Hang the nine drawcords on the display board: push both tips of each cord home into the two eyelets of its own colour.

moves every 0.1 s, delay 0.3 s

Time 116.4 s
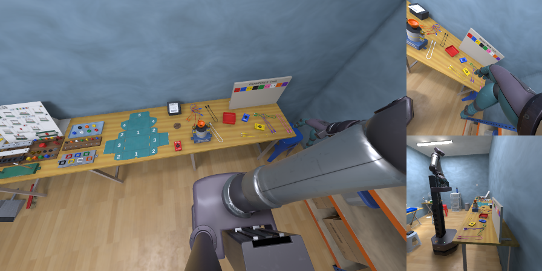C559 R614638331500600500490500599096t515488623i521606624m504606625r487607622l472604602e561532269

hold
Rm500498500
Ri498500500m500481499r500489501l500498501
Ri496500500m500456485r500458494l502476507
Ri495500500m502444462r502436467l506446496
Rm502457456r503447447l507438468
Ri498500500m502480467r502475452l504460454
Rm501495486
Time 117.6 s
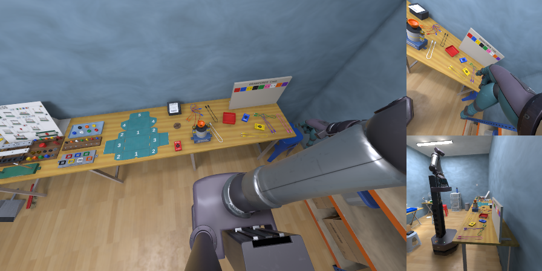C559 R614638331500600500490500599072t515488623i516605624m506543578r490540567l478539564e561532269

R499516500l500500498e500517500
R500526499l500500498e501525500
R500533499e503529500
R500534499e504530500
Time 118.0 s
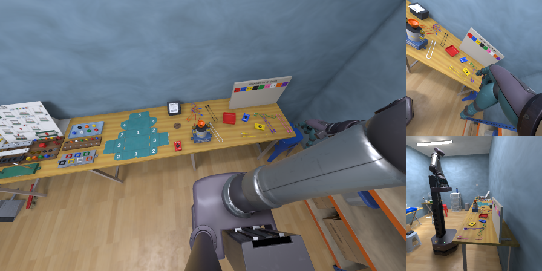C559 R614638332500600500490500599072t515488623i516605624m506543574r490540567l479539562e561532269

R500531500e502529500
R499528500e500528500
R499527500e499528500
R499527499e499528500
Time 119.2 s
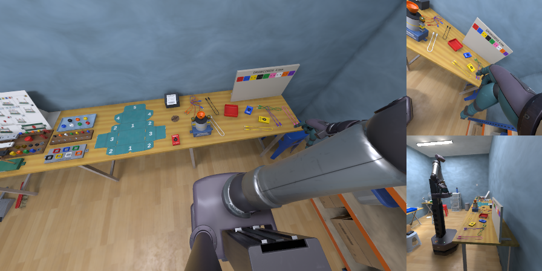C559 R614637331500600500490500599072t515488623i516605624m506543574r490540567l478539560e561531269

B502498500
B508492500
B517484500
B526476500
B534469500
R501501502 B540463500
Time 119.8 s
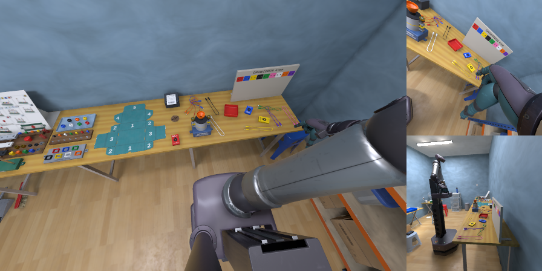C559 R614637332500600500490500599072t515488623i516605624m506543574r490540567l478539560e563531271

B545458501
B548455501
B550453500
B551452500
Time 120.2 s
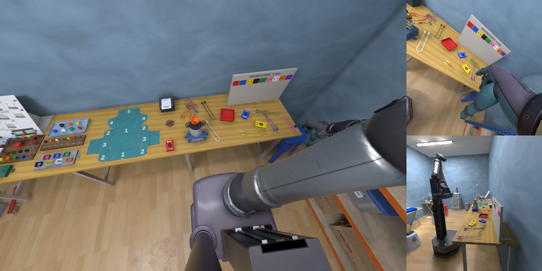C559 R614637332500600500490500599072t515488623i516605624m506543574r490540567l478539560e561531269

B550453500
B548455501
B544459500
B538464500
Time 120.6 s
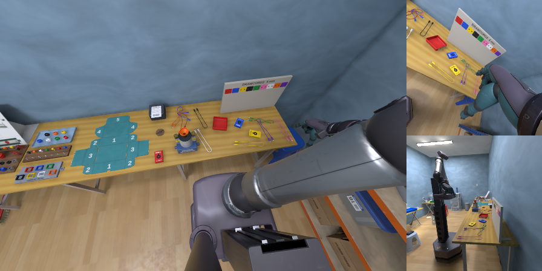C559 R614638331500600500490500599072t515488623i516605624m506543574r490540567l478539560e561532269

B532470500
B524477500
B516485500
B508493500
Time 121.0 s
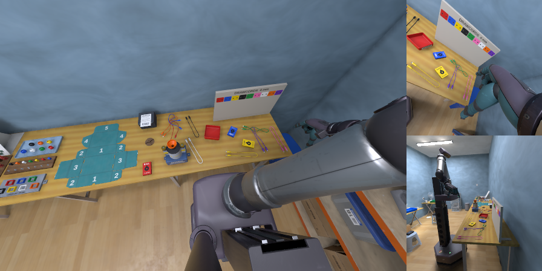C559 R614638331500600500490500599072t515488623i516605624m506543574r490540567l478539560e561532270

hold
hold
hold
hold
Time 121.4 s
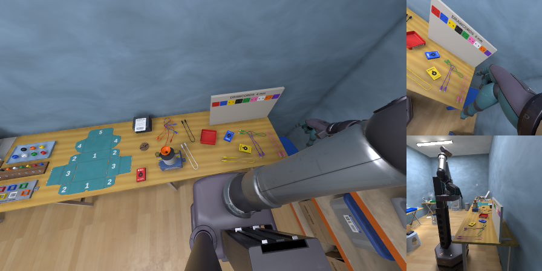C559 R613638331500600500490500599072t515488623i516605624m506543574r490540567l478539560e560531268

R487504504500498501500t500503501i499497501
R472509509500495501500t500512501i499489501
R453514515500491502500i500489501
R441518518499488503500t500512500i500487498
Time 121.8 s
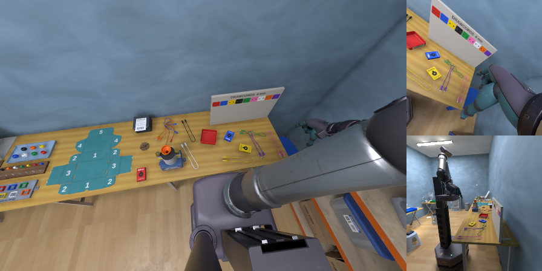C559 R614638331500600500490500599072t515488623i516605624m506543574r490540567l478539560e561532269

R434521521499487503500t500509496i500488490
R432522521499486503500t500511490i501486483
R431522522499486504500t500512483i501489485
R431522521499486504500t500509486i501490492
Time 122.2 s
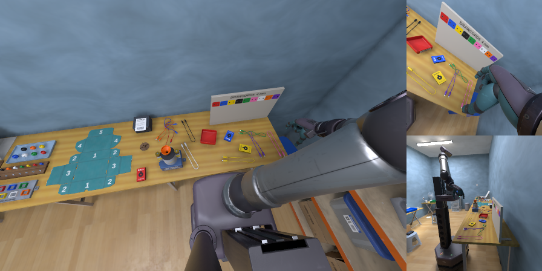C559 R600642336498600499480500598051t515501624i515590624m506543574r490540567l478539560e559531270

R430522522499486504500t501511491i501490498
R430522522499486504500t501511497i501488500
R430522522499486503500t502510499i501494500
R430522521499486503500t501508500
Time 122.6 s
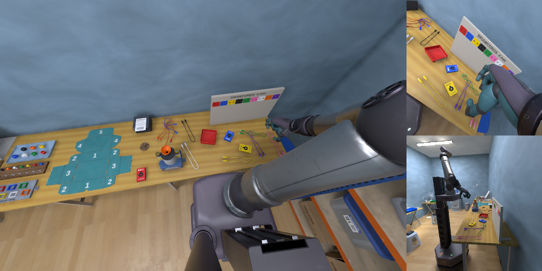C559 R578649343494600497466500594029t516515608i516575608m506543574r490540567l478539560e560532274

R430523521499486503500t500504498i501493497m500500499r500501498l501500498
R430522521498486504500t499497500i500498500m500500501r500500499l501500499
R431522522498486504500t500500499i500499500m500500501
R431522522498486503500t501502500i500500501r500500501
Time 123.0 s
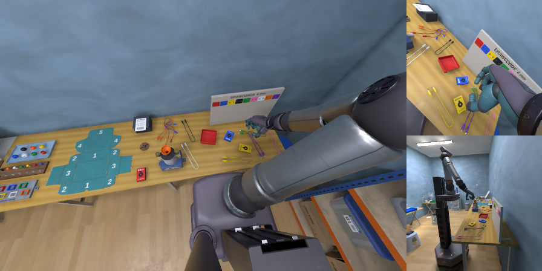C559 R556656350491599495452501588013t517527607i517567608m506543574r490540567l478539560e565535282

R430522522498486503500t501512496i502489495m500500498r500500499l500500499
R430522521498486503500t500502500i500501500m500501500r500500501l500500501
R430522522498486503500i500503501
R430522521498486503500t500496502m500500501r500500501l500500501
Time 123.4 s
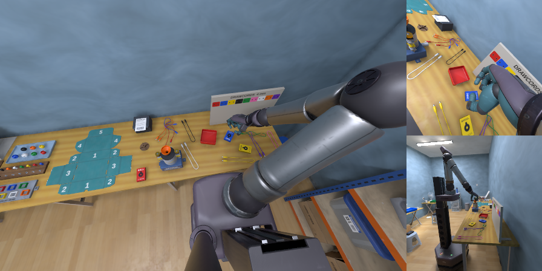C559 R534664357489599490439501579011t517528606i518564608m506543574r490540566l479539559e570541296

R430522521498486503500i499502501
R430522521498486503500
R430522521498486502500
R430522521498486502500e454528549
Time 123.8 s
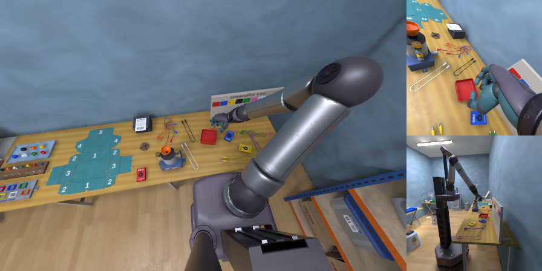C559 R512671364488598486427501568010t517530606i518565608m506544574r490540566l479539560e566549314

R430522521498486502500e448529545
R430522521498486502500
R430522521497486502500
R431522521497486502500
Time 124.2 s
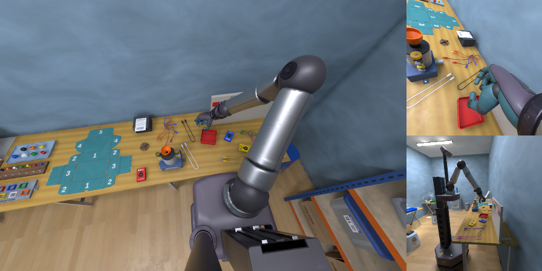C559 R490678371488597481417501556010t517529606i517565608m506543574r490540566l479539560e553558330

R431523521497486502500
R432525521497486502500
R435531520497486502500
R439538519498487501500
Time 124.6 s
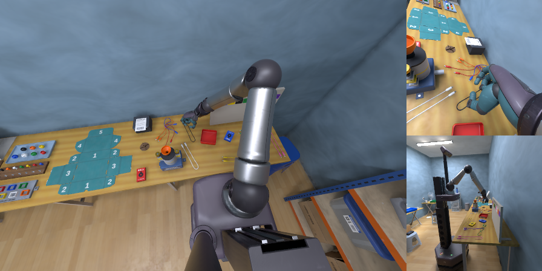C559 R468685377489596476410501543010t517529606i517565608m506543574r490540566l479539560e535569341

R449546515498487501500
R461552512498488501500
R476548507
R488538504
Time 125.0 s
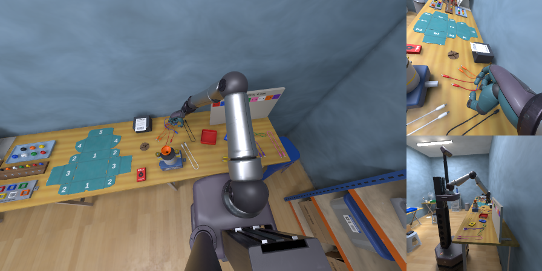C559 R448695384492595471404501528010t517529606i517565608m506543574r490540566l479539560e518587348

R496523501
hold
hold
hold
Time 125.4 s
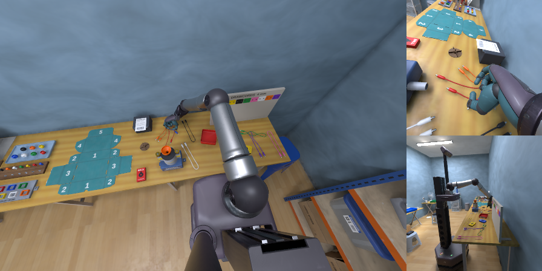C559 R440710386494595468402501520010t517529606i517565608m506543574r490540566l479539560e512603350

hold
hold
hold
R501498498
hold
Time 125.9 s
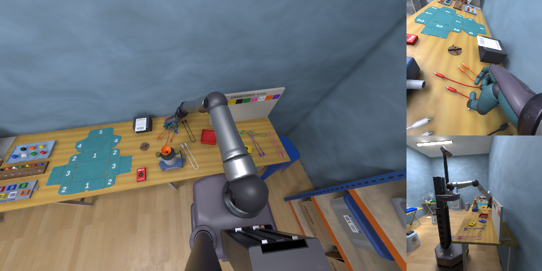C559 R439712386494595468402500520010t517529606i517565608m506543574r490540566l479539560e511604350

R502498498
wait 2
R501499499500499500500
hold
R500500497
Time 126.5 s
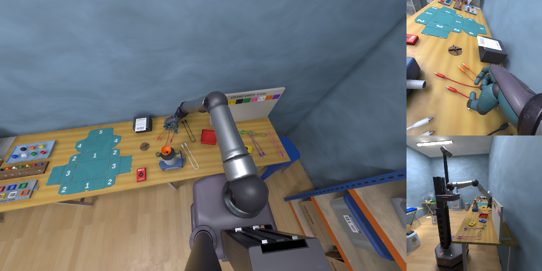C559 R439712386494595468402500520010t517529606i517565608m506543574r490540566l479539560e512604350

R500505489500500502500
R499512479501501504500e506502502
R499521469501501507500e515508504
R498526464502501508500e520515506
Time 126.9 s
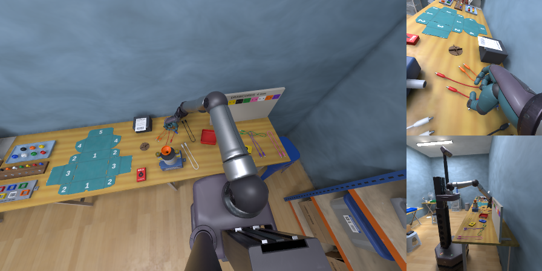C559 R439712385494595468402500519010t517529606i517565608m506543574r490540566l479539560e512604350

R499528469501501507500
R499526477501501505500
R500522487501501503500
R501517493
